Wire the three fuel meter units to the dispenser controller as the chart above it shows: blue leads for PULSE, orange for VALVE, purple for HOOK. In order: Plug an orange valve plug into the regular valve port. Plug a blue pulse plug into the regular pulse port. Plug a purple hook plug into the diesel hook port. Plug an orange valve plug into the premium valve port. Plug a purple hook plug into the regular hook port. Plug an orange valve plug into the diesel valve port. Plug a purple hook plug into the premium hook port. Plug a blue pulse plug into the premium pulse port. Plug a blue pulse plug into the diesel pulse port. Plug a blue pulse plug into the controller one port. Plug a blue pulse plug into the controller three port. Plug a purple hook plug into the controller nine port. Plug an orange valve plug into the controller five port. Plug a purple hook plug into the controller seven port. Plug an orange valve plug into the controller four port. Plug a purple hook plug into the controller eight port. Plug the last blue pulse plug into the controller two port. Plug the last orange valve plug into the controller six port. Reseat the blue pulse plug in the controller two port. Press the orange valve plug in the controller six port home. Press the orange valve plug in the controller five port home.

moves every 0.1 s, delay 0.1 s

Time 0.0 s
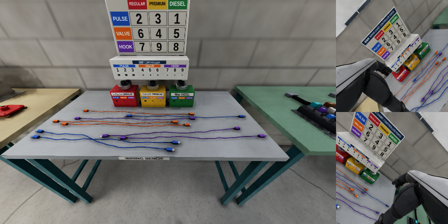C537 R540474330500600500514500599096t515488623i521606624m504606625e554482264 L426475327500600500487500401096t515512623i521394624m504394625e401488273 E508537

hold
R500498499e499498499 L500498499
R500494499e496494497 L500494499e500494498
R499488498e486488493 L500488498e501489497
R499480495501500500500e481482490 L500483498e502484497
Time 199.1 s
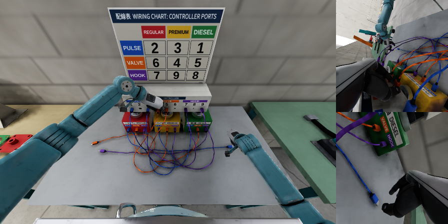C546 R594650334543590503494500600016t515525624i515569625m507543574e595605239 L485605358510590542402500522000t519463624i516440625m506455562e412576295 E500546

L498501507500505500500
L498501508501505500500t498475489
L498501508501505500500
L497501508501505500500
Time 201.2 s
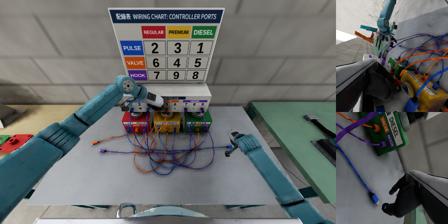C546 R594650335543590503494500600016t515525624i515569625m507543574e595605240 L485605361506590542401500514000t522462623i517439625m506455562e413576295 E500546

L499503500t499493498i501507498
L499503500t501500500i499500500
L499503499t500501500i499499500
L499503499t500502500i500499500
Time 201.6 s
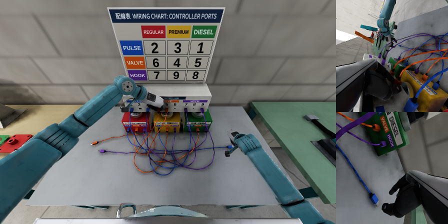C546 R594650334543590503494500600016t515525624i515569625m507543574e595605239 L485605360506590543401500513002t521463624i516436626m506455562e412577294 E500546

L499501498t500502500i500499500
L499489493t499508500i500495499m500500502
L497476487500499500500t497509500i500494499m500501506
L485472481500493498500t495508501i499494500m500501508
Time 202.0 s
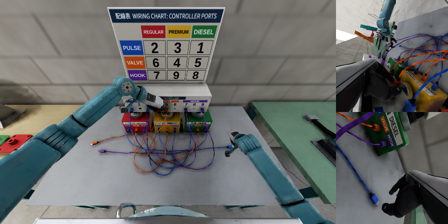C546 R594650334543590503494500600016t515525624i515569625m507543574e595605239 L484602357506590543401500513008t521467624i516434625m506455563e410576293 E500546

L471477478500486496500t496505500i499499500m500501507
L458488477500482495500t497503500m500500506
L451496479500481495500m500500502
L448501480500481496500t499501500m500500502
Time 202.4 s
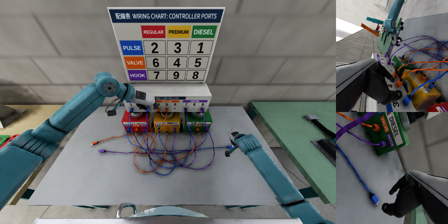C546 R594650334543590503494500600016t515525624i515569625m507543574e595605239 L468594347501590544401507489016t516474624i515431625m506457572e393577282 E500546

L447502481500481496500i500501500m500500502
L448502481501481497500
L448502481501481498500
L449504481500481498500
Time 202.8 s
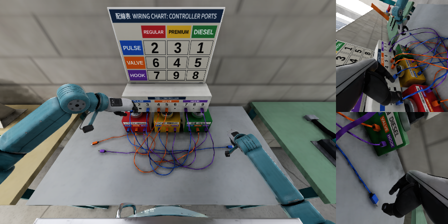C546 R594650334543590503494500600016t515525624i515569625m507543574e595605239 L445595339493589545408512461016t516475624i515431625m506457574e376573262 E500546

L450507482500481499500
L453514484500480500500
L457521486500480500500
L462528489499481500500
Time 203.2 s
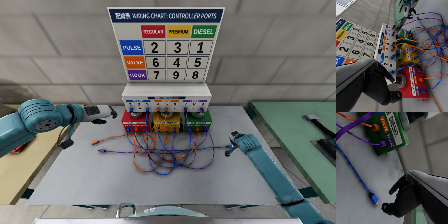C546 R594650334543590503494500600016t515525624i515569625m507543574e595605239 L427599333483589542421513440016t516475624i515431625m506457574e366560245 E500546

L466534491499481501500
L472540494498480502500
L477543497498480502500
L481545499498480501500
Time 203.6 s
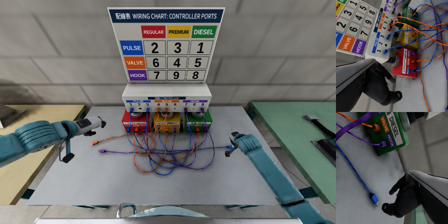C546 R594650334543590503494500600016t515525624i515569625m507543574e595605239 L413614329471590533441511420016t516475624i515431625m506457574e366564239 E500546

L483545500497480501500
L485545500496481502500
L485545501496481502500
L485544501496481501500
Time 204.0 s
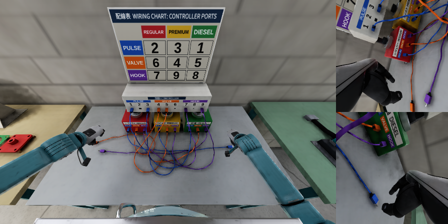C546 R594650334543590503494500600016t515525624i515569625m507543574e595605239 L405633329462590520466506406016t516475624i515431625m506457574e375582238 E500546

L486540500497482501500
L490533500497487501500
L493524500498492501500
L496513500499496500500
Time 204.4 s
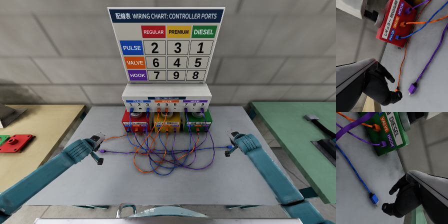C546 R594650334543590503494500600016t515525624i515569625m507543574e595605239 L400649328458591506488501401016t516475624i515431625m506457574e383592238 E500546

L499504500500498500500
L500500500
hold
hold
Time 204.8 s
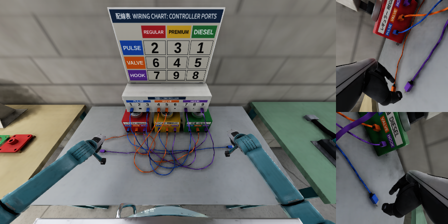C546 R594650334543590503494500600016t515525624i515569625m507543574e595605239 L399651328458590505491501400016t516475624i515431625m506457574e384592238 E500546

L500512501
L500523501499499500500t500493499i501506499m500500499
L501526501499498500500t500499500i500501500m500499500
L501522500t500496500i500503500
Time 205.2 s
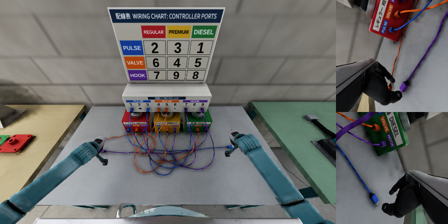C546 R594650334543590503494500600016t515525624i515569625m507543574e595605239 L399658328457590503492500400011t516471624i516434625m506457574e387596239 E500546

L500513500t500490498i501510498m500500498
L500505500t499498501i499503501m500500501
L500502501t499498501i499502501m500500501
Lt500501500i499500500m500500501
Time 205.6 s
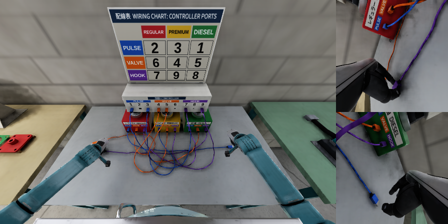C546 R594650334543590503494500600016t515525624i515569625m507543574e595605239 L399662329457590503492500400006t515468624i515438625m506456574e389597239 E500546

L500501500t501486496i502514496m500500498
Lt503477492i504522492m500500497
Lt501486496i502513496m500500497
Lt501491498i502509497m500500497
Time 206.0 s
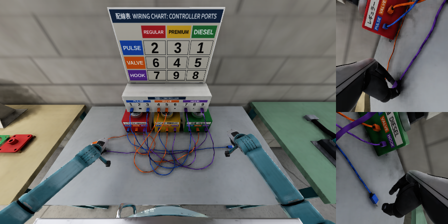C546 R594650334543590503494500600016t515525624i515569625m507543574e595605239 L399662329457590503492500400001t515465624i516441625m507456572e389597239 E500546

Lt501488497i502512496m500500497
L500494500500501500500t501486495i502514495m500500497
L500481499500503500500t502483494i503516494m500500497
L502465500500506500500m500500497
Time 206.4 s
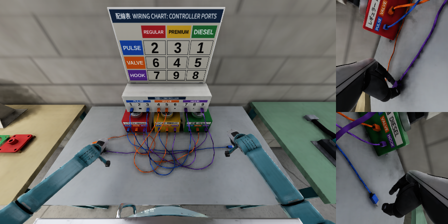C546 R594650334543590503494500600016t515525624i515569625m507543574e595605239 L399657328458590505489500401002t515465624i517441625m507456568e387595238 E500546

L507454500500510500500t502482493i503518493m500500497
L512449501500512500500t502480493i502520492m500500497
L516448501499513499500t503478491i503522490m500500497
L518448501499513499500t503476490i504524489m500499498
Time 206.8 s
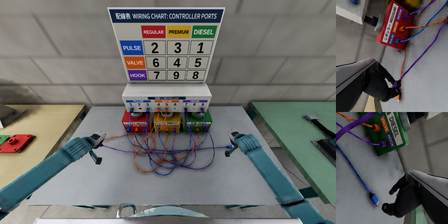C546 R594650334543590503494500600016t515525624i515569625m507543574e595605239 L404638329459591511474500403001t515465624i516441625m507456564e378585239 E500546

L519448501500513500500m500499498
L521449502500513500500e486475514
L522450503500513500500e490478517
L526453505500513500500e497488520
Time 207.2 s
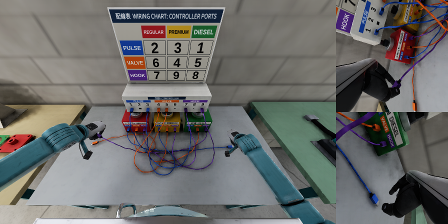C546 R594650334543590503494500600016t515525624i515569625m507543574e595605239 L413616330462590519456500410001t515464624i516441625m507455563e372575245 E500546

L532457508499513499500e505499526
L538463510499514499500
L544470509500514500500
L549479507500513500500
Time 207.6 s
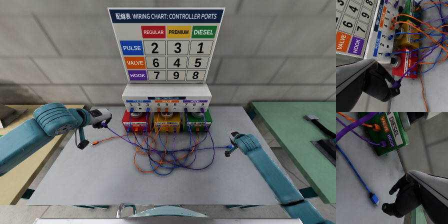C546 R594650334543590503494500600016t515525624i515569625m507543574e595605239 L428601333466591526439500421001t515464624i516441625m507455563e377577258 E500546

L552487506500513500500
L553493505500513499500
L554497503500513499500
L555499503500513500500
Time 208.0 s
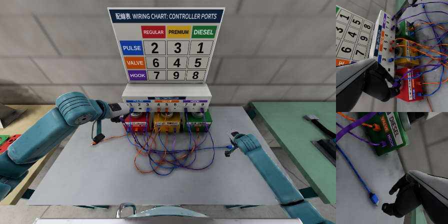C546 R594650334543590503494500600016t515525624i515569625m507543574e595605239 L451597335472591531425500433001t515464624i516441625m507455563e390583272 E500546

L554499505500514500500
L554499506500514499500
L554499507500513499500
L554499507500513499500
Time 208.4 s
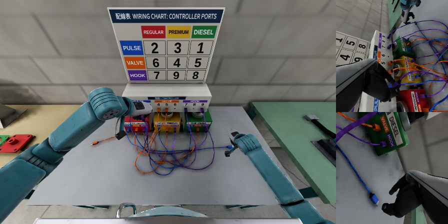C546 R594650334543590503494500600016t515525624i515569625m507543574e595605239 L474597338479591536414500449001t515464624i516441625m507455563e406585284 E500546

L554499508501513499500
L553499508501514499500
L553499508500514500500
L553499507500513500500
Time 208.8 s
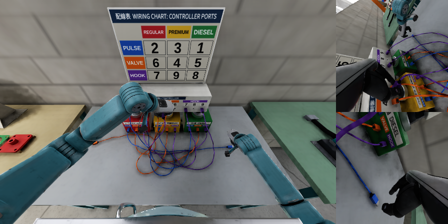C546 R594650334543590503494500600016t515525624i515569625m507543574e595605239 L498596342486591540405500468001t515465624i516441625m507455563e422583293 E500546

L554499507500513499500
L554499508500513499500
L553499508501513499500
L548504511501513499500
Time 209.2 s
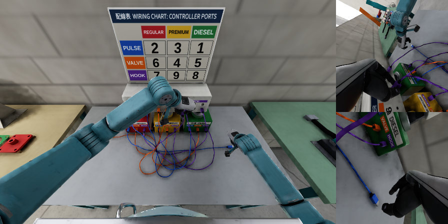C546 R594650334543590503494500600016t515525624i515569625m507543574e595605239 L524596345495591542401500488001t515465624i516441625m507455563e439579298 E500546

L540513516500513499500e529486506
L526519518500510499500e517484507
L511521517e505487506
L501516513e499493504
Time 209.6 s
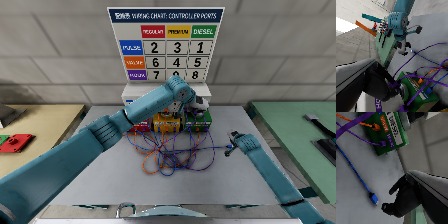C546 R594650334543590503494500600016t515525624i515569625m507543574e595605239 L533603351500591542400500500001t515464624i516441625m507455563e448572300 E500546

L498508507500500499500
hold
Lt505476491
hold
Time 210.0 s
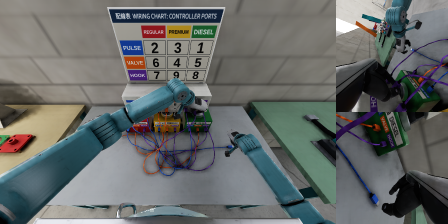C546 R594650334543590503494500600016t515525624i515569625m507543574e595605239 L533605353500591542400501500002t515465624i516441625m507455563e447572301 E500546

hold
hold
hold
hold
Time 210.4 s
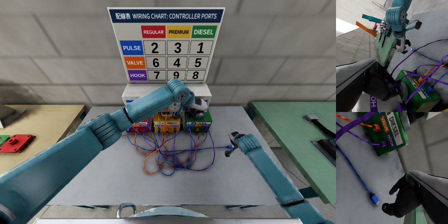C546 R594650334543590503494500600016t515525624i515569625m507543574e595605239 L533605353501591542400501500002t516465624i516441625m507455563e447572301 E500546

hold
hold
hold
hold
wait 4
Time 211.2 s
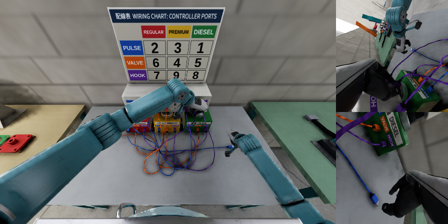C546 R594650334543590503494500600016t515525624i515569625m507543574e595605239 L533605353501591542400501500002t516465624i516441625m507455563e447572301 E500546

hold
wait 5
Lt502476490i504523490
hold
hold
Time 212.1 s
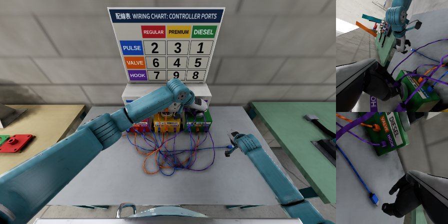C546 R594650334543590503494500600016t515525624i515569625m507543574e595605239 L533605353501591542400501500002t516465624i518441625m507455563e447572301 E500546

hold
Lt506477490i501524489
L500500500499500500500
L501501502497501500500
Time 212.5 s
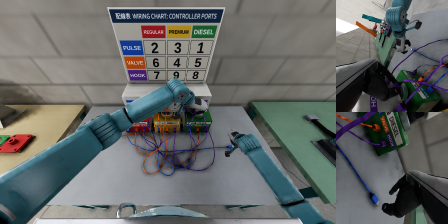C546 R594650334543590503494500600016t515525624i515569625m507543574e595605239 L533605353501591542400501500001t512464624i517441625m507455563e447572301 E500546

L501501504496501500500t508476490i505523490e504490504
L500500506e502489505
L500500506e501491504
L500500506e501493503
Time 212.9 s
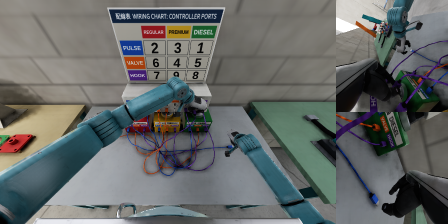C546 R594650334543590503494500600016t515525624i515569625m507543574e595605239 L533605355501592538400501501002t517465624i516441625m507455562e448568302 E500546

L500500505e501493503
Lt501476490
hold
hold
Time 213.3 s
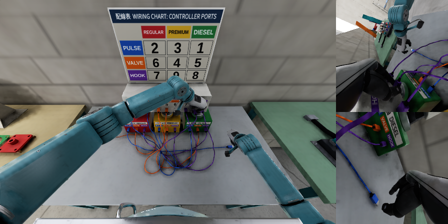C546 R594650334543590503494500600016t515525624i515569625m507543574e595605239 L533605356501592538400501501001t519465624i516441625m507455562e449566303 E500546

hold
hold
Lt499476490
hold
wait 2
